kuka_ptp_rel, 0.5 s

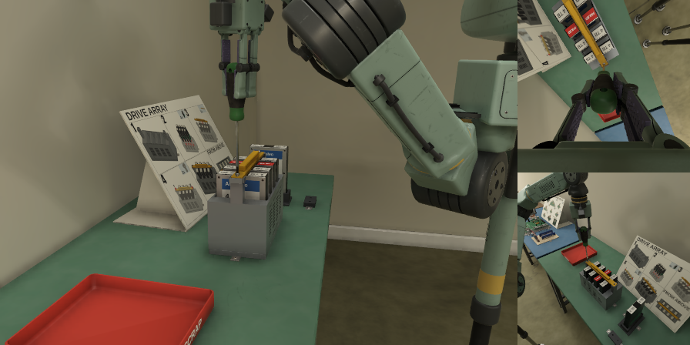R joints -55 124 57 98 49 110 60, 596 -59 332, 2 -2 -100, -86 52 -3, 31. Torso joints 608. Base. Camera 406 682 385, 19 -95 -27, -98 -20 1

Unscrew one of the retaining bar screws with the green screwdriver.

PTP_REL {A1 -0.50, A2 -0.07, A3 -0.67, A4 0.63, A5 -0.29, A6 -0.17, A7 -64.51}
GRIP(1.0)
